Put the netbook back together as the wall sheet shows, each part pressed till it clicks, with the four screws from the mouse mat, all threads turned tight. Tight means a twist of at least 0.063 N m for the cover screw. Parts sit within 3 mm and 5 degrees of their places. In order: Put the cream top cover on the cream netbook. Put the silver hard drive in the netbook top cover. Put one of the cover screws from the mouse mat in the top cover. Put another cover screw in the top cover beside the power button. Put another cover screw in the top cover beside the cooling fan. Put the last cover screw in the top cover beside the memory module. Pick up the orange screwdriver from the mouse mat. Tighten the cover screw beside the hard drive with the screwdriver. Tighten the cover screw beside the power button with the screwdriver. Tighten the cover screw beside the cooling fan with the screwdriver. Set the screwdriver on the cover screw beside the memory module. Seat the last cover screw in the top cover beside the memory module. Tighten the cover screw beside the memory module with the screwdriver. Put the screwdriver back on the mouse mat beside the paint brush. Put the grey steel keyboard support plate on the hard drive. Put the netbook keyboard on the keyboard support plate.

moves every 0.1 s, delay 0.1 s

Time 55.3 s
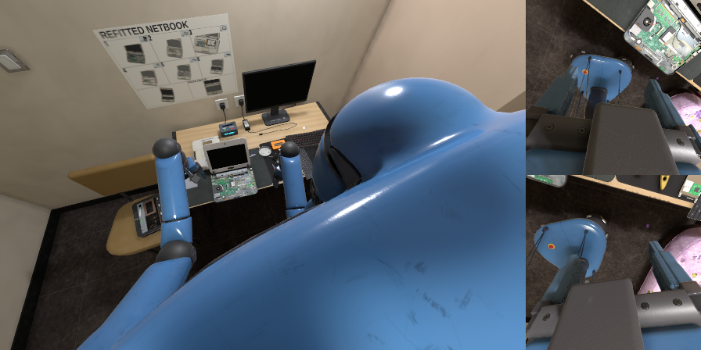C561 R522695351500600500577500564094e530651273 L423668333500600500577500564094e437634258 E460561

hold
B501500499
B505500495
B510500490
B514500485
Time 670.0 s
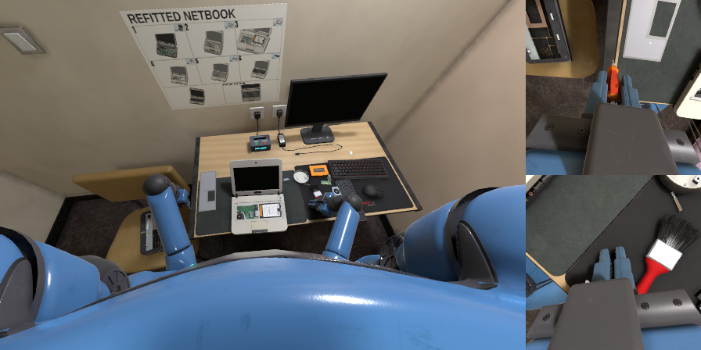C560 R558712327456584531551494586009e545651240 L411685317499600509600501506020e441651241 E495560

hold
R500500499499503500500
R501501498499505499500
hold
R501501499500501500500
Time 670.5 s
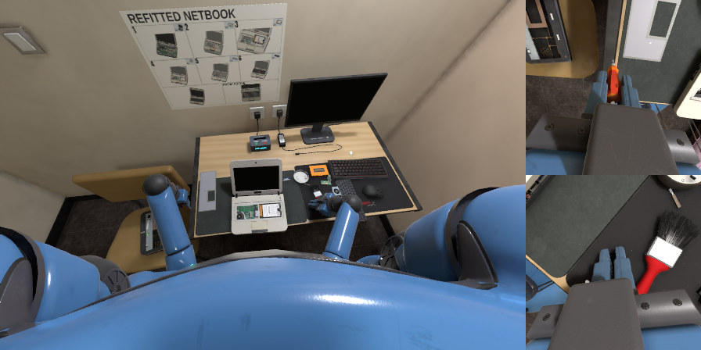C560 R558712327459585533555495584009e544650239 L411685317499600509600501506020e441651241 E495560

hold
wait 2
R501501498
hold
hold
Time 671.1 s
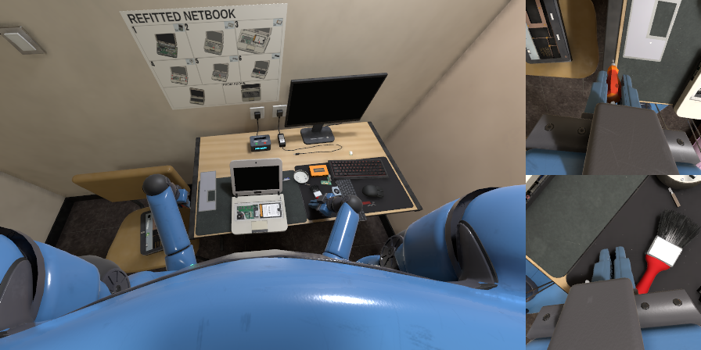C560 R558712327458585533555495583009e544650239 L412685317499600509600500506020e441651241 E495560

hold
R501501499500500500497
hold
hold
hold
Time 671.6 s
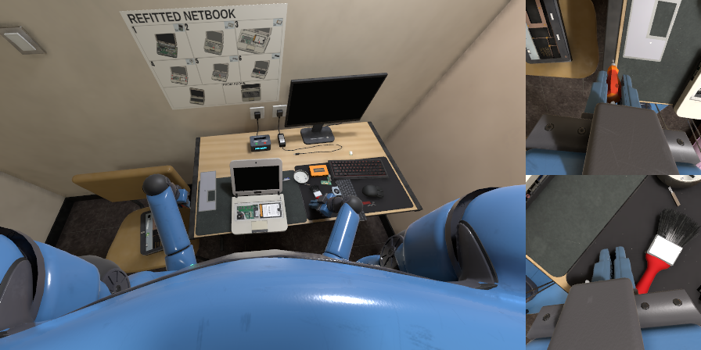C560 R558712327458585533555495583004e544650239 L412685317499600509600500506020e441651241 E495560

hold
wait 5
R500501500500500500506
hold
hold
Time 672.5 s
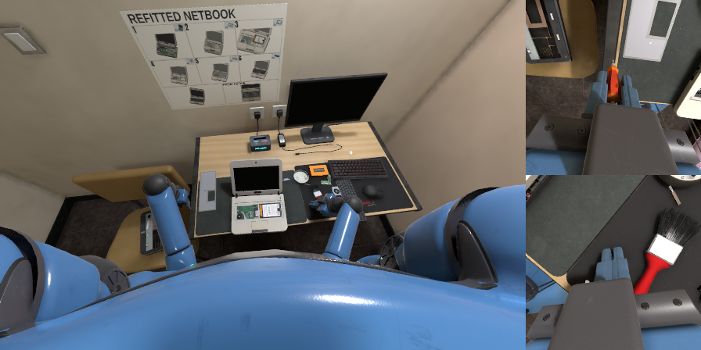C560 R558712327458585533555495583004e544650239 L411685317499600509600500506020e441651242 E495560

hold
R499501500
hold
hold
R499501500500498500500
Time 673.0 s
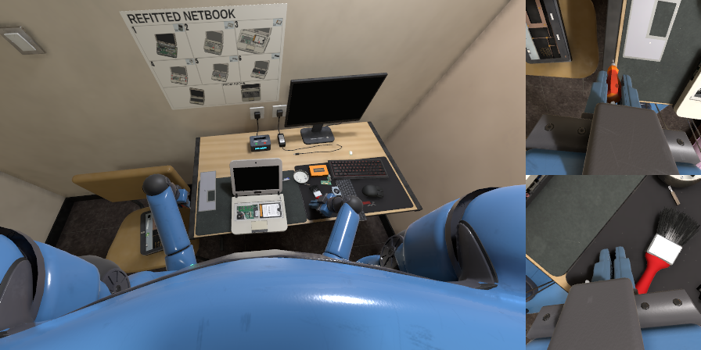C560 R558712327458585533555495583009e544650239 L411685317499600509600501506020e441651242 E495560

R499501500500496500500
R498501500500495500500
R498501500500496500500
hold
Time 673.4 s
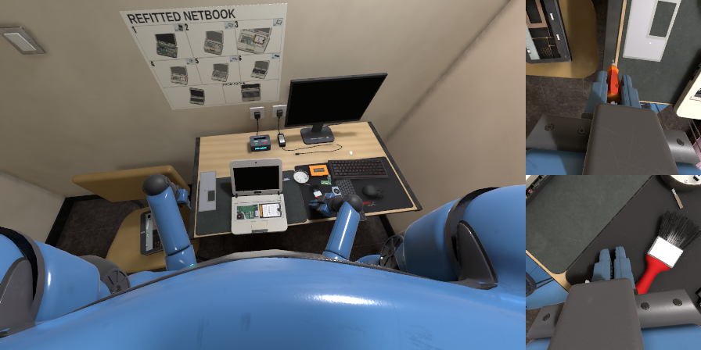C560 R558712327457585531550494586009e545650240 L411685317499600509600501506020e441651242 E495560

R499501501500499500500
hold
hold
R499501501500500500497
hold
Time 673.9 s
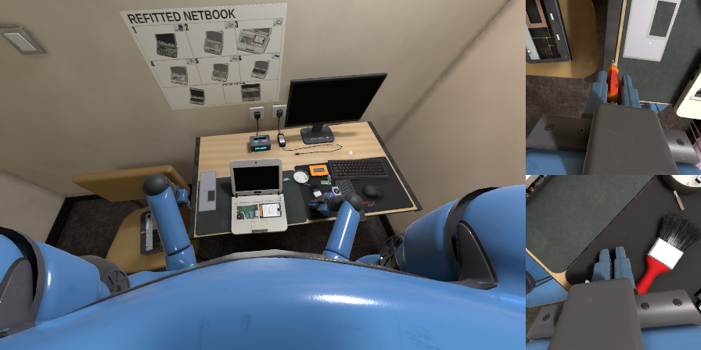C560 R558712327457585530549494587009e545651240 L411685317499600509600501506020e441651242 E495560

hold
hold
R500500500
hold
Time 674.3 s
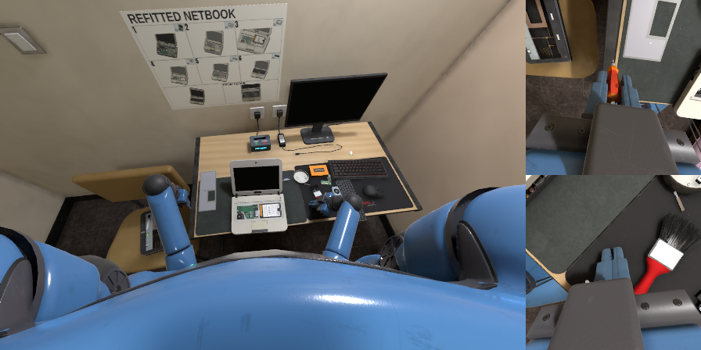C560 R558712327457585530549494587004e545651240 L411685317499600509600500506020e441651242 E495560

hold
hold
R500500500500500500506
hold
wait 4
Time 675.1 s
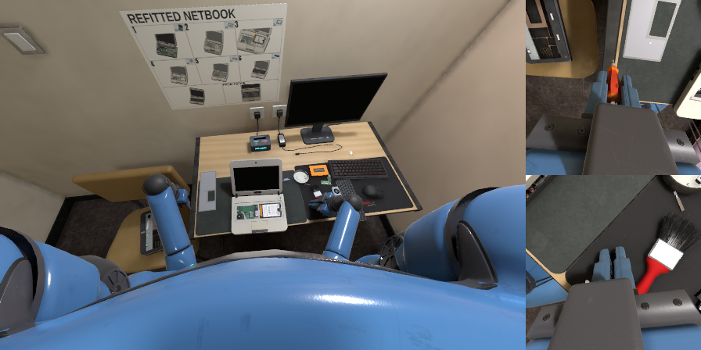C560 R558712327457585530549494587009e545651240 L411685317499600509600501506020e441651241 E495560

hold
hold
hold
R499501499
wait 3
R498501499
hold
hold
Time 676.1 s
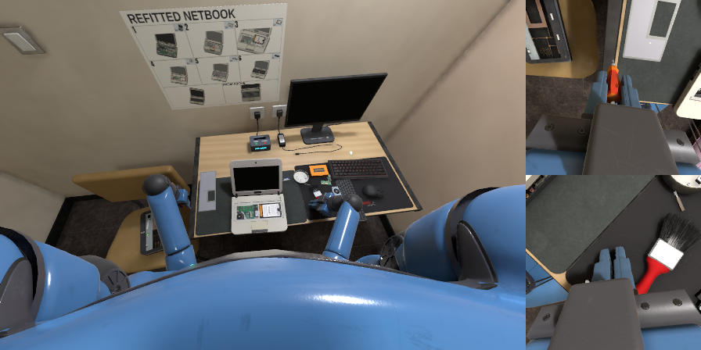C560 R558712327457585530549494587009e545651240 L411685317499600509600501506020e441651241 E495560

hold
R499501500500500500497
hold
hold
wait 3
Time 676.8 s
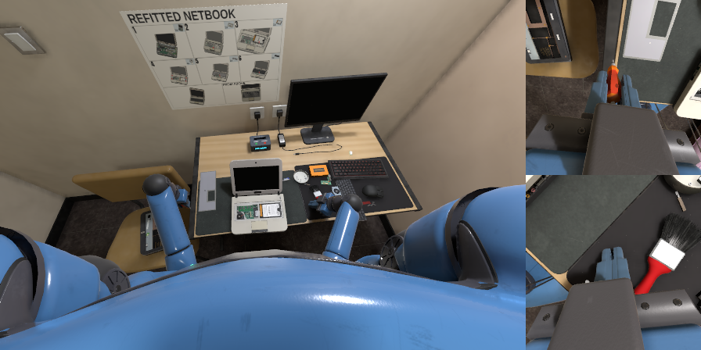C560 R557712327457585530549494587003e545650240 L411685317499600509600501506020e441651242 E495560

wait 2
R500500500500500501496
hold
R500500500500500500500
R500500500500500500509
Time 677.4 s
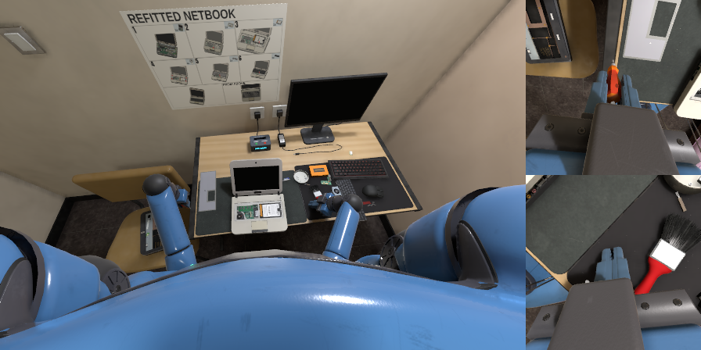C560 R557712326456585530549495587003e545651240 L411685317499600509600501506020e441651241 E495560

hold
hold
hold
hold
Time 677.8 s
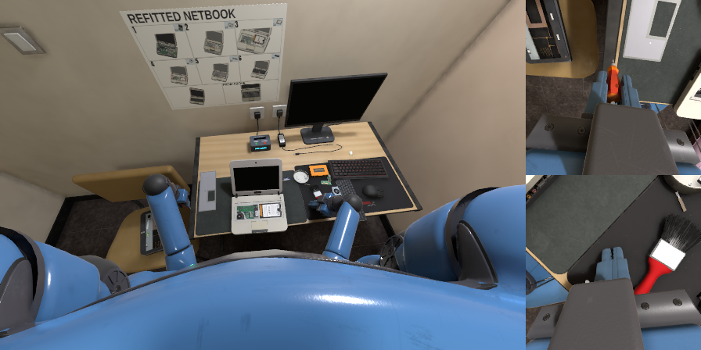C560 R557712326456585530549495587003e545650240 L411685317499600509600501506020e441651241 E495560

hold
hold
R500493500
R499485500499499499500
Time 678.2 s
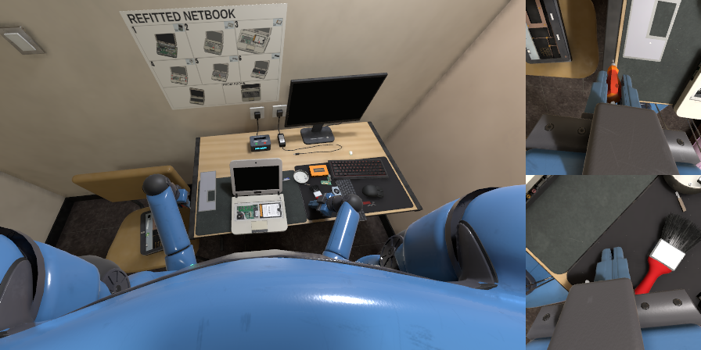C560 R557712326456585530549495587004e545650240 L411685317499600509600501506020e441651241 E495560

R493482500498496496500
R486482501497492494500
R477486502495487490500
R470492502494483486500
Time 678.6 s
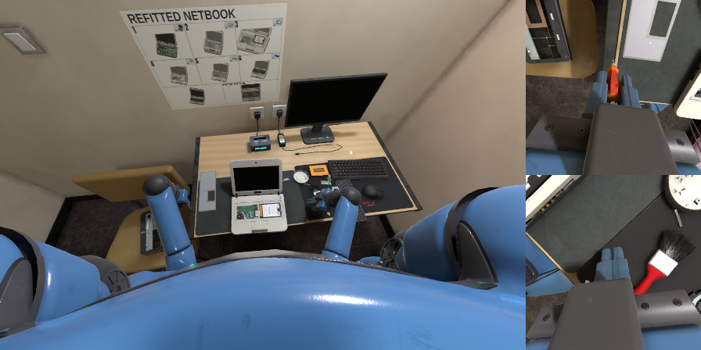C560 R553704327460589523541495591004e545650239 L411685317499600509600501506020e441651242 E495560

R465495499494482484500
R462496495495482484500
R460496492495482483500
R460497492496483483500
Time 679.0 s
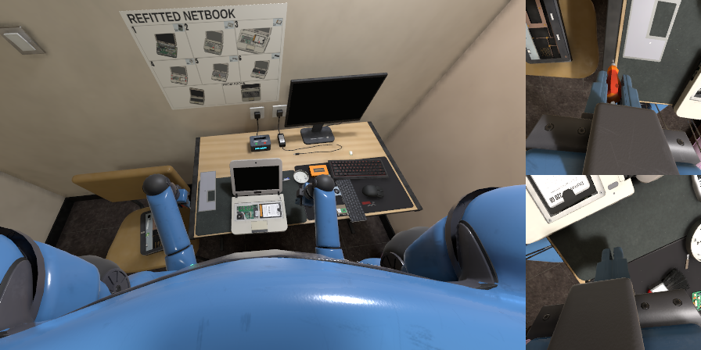C560 R537702326480598506513496599004e549651242 L411685317499600509600501506020e441651241 E495560

R466501493497486486500
R475505494498490490500
R487508497499495495500
R496509499
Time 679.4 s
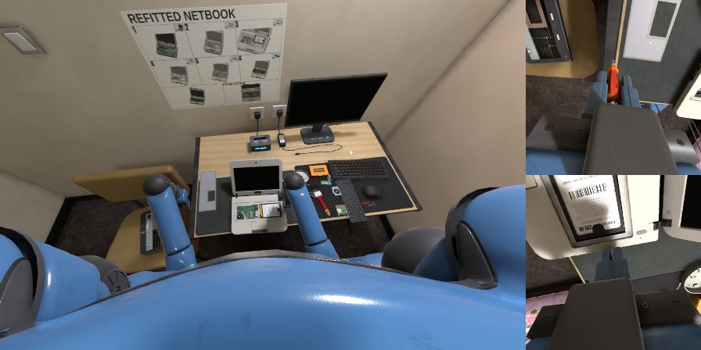C560 R524703323500600500494500600004e550651247 L412685317499600509600501506020e441651241 E495560

R500506500
hold
hold
hold
R499501500
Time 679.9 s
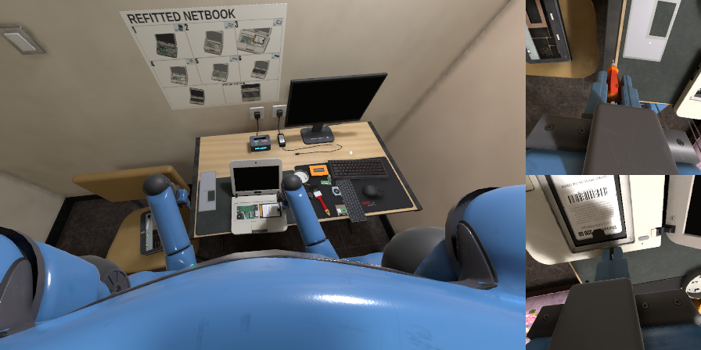C560 R523705323500600500494500600004e550651247 L411685317499600509600501506020e441651241 E495560

R498504500499500500500
R497505500
R498504500
R499502500
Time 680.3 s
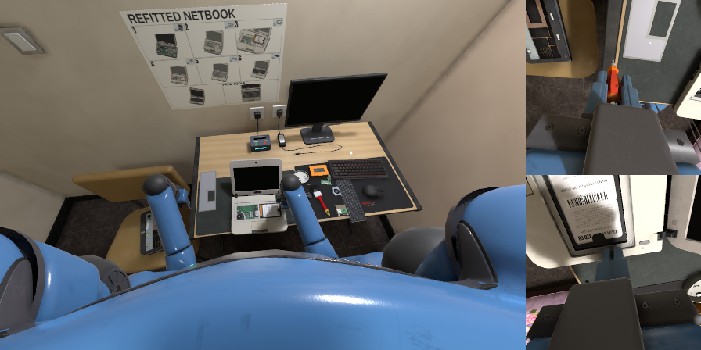C560 R523707323500600499494501600004e549651248 L411685317499600509600501506020e441651241 E495560

hold
hold
R499500499
hold
R498499499
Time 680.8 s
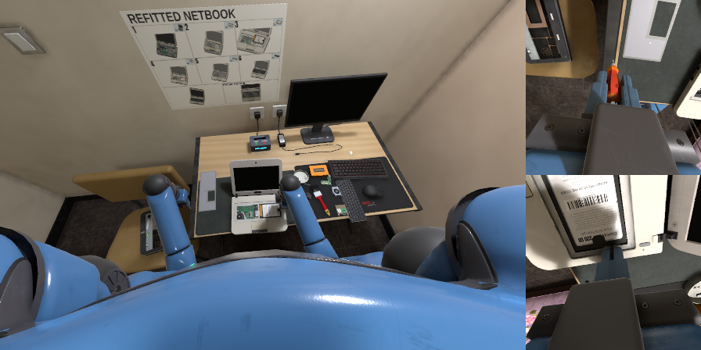C560 R522707323500600500494500600004e549651248 L411685317499600509600501506020e441651241 E495560

hold
R498499500
R498499500
R498499500
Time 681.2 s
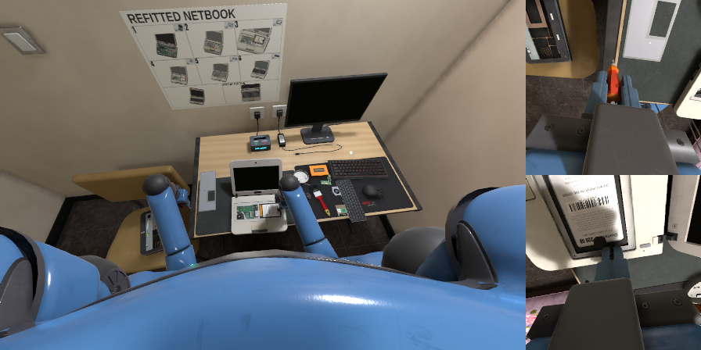C560 R521707323500600500494500600004e549651248 L411685317499600509600501506020e441651241 E495560

hold
R501500500
R502500500
R502500500
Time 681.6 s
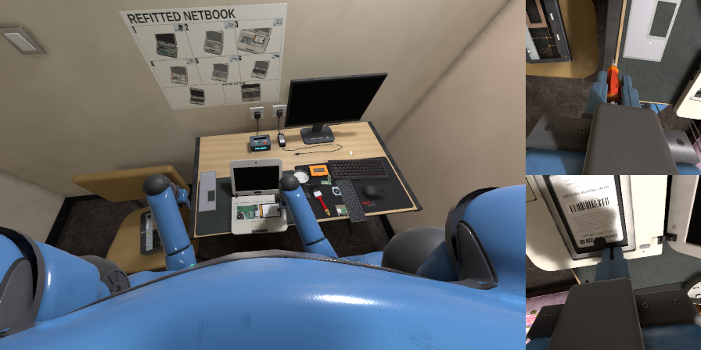C560 R522707323500600499494500600004e549651248 L411685317499600509600501506020e441651241 E495560

hold
hold
hold
R500498500
R500496500
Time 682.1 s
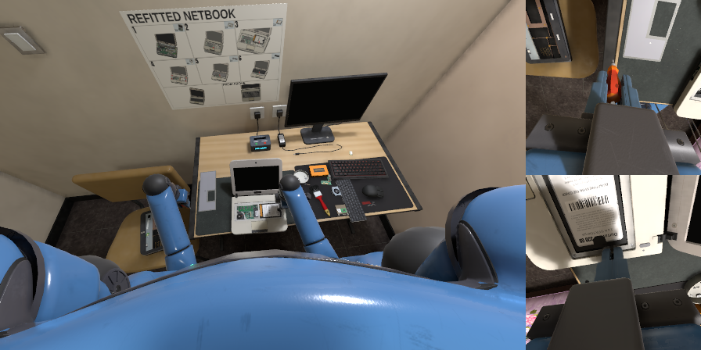C560 R522707323500600500494500600004e549651248 L411685317499600509600501506020e441651241 E495560

R498496500
R495498499
R495500499
R496501500
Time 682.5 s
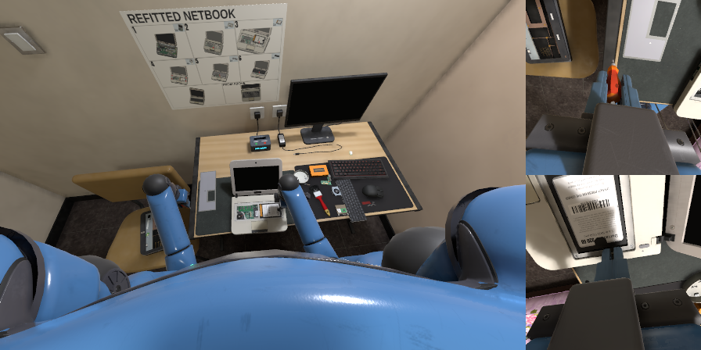C560 R520705323500600500494500600004e549651248 L411685317499600509600501506020e441651241 E495560

R497501500
R499501500
R500501500
hold
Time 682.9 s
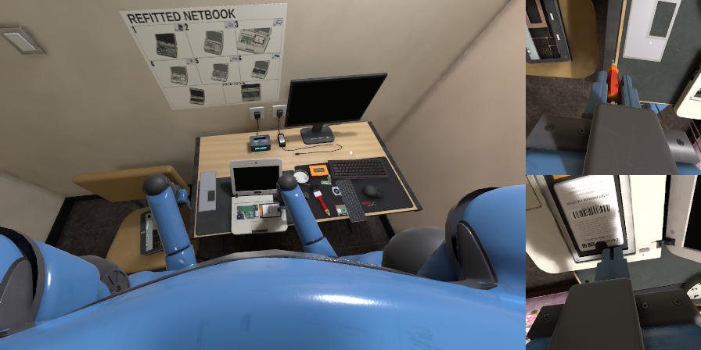C560 R520706323500600499494500600004e549651249 L411685317499600509600501506020e441651241 E495560

hold
R500501500
hold
hold
hold
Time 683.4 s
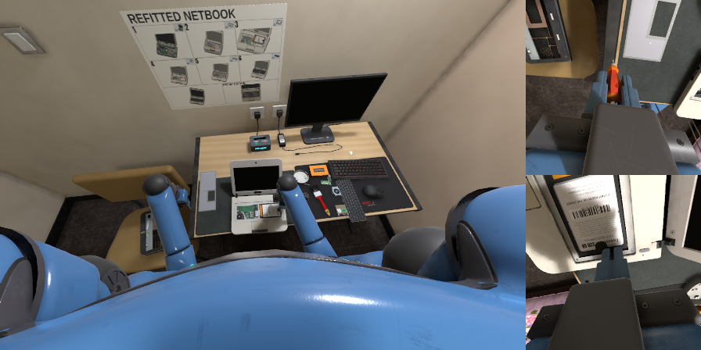C560 R520706323500600500494500600004e549651249 L411685317499600509600501506020e441651241 E495560

hold
R500498499
R497496500
R477494501
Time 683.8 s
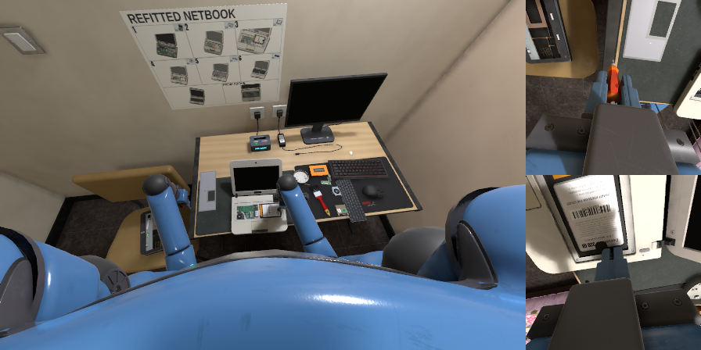C560 R520706323500600500494500600004e549651249 L411685317499600509600501506020e441651241 E495560

R455493502
R443495502
R439498503
R438500503
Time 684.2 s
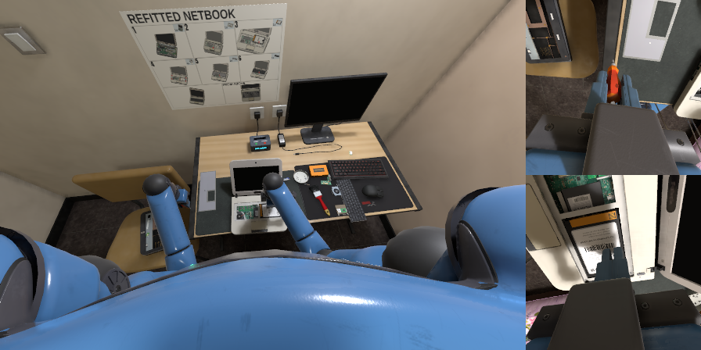C560 R503704323500600500494500600004e544651256 L411685317499600509600501506020e441651241 E495560

R439500502
R441500502
R445501502
R456502502
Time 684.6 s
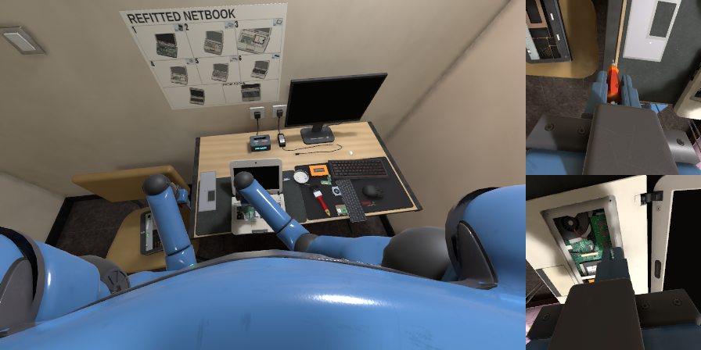C560 R476704325501600500494500600004e531647267 L411685317499600509600501506020e441651241 E495560

R469503501
R481503501
R489502501
R495501500
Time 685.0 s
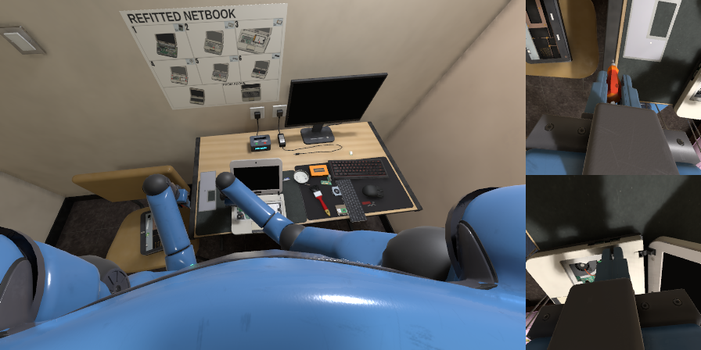C560 R462705325500600500494500600004e522643272 L412685317499600509600500506020e441651241 E495560

hold
hold
hold
R500501500501500500500
R499503501
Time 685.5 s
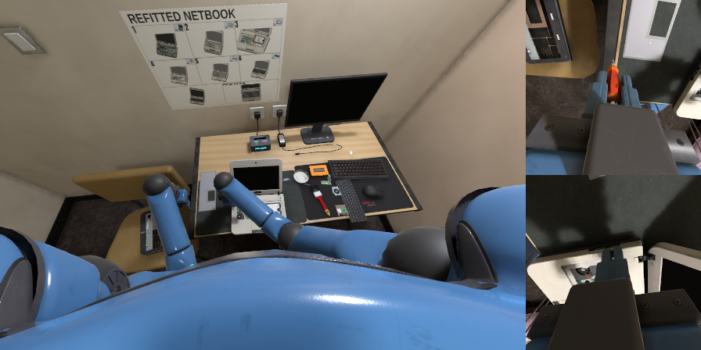C560 R460706325500600500494500600004e521643273 L411685317499600509600500506020e441651241 E495560

R499503500
R500502500
hold
hold
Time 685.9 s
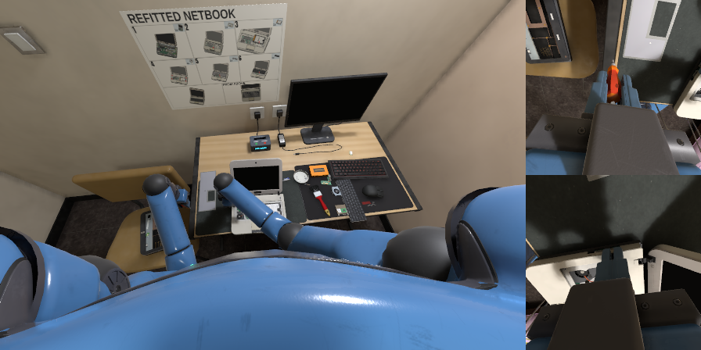C560 R460707325500600500494500600004e520643273 L411685317499600509600501506020e441651241 E495560

hold
hold
R501500499
hold
hold
R500499500
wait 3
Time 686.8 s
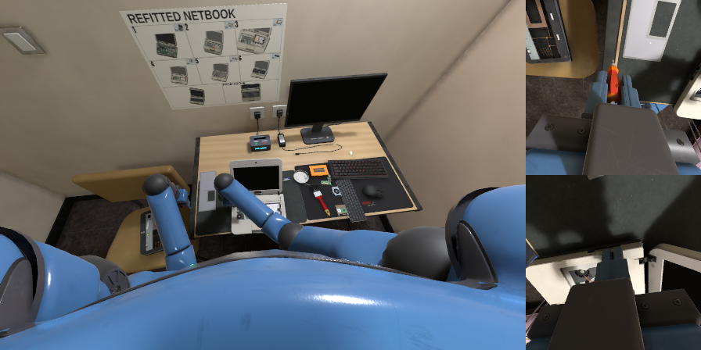C560 R460707325500600500494500600004e521643273 L411685317499600509600501506020e441651241 E495560

hold
R499500500
hold
R500501500
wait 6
R501500500
hold
hold
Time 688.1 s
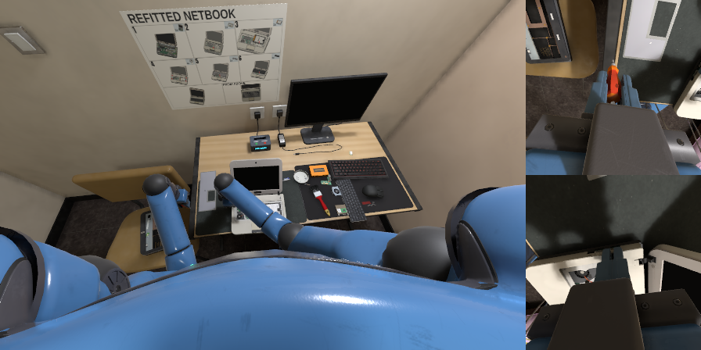C560 R460707325500600500494500600004e521643273 L411685317499600509600500506020e441651241 E495560

hold
R500500500500500500510
R500500500500500500506
hold
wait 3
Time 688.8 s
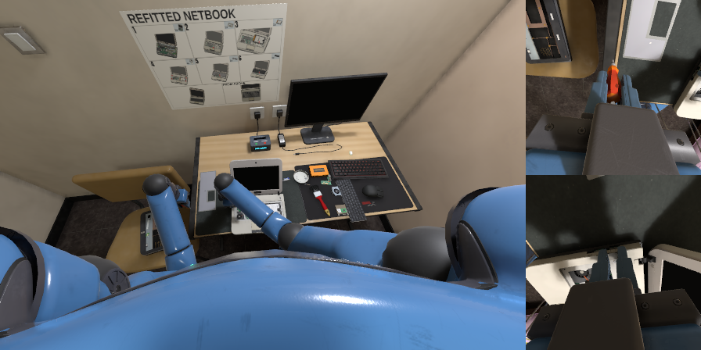C560 R460707325500600500494500600014e521643273 L411685317499600509600501506020e441651241 E495560

hold
hold
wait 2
R500494500500500500521 L506500501500491499500
R502488500 L514500503499480498500
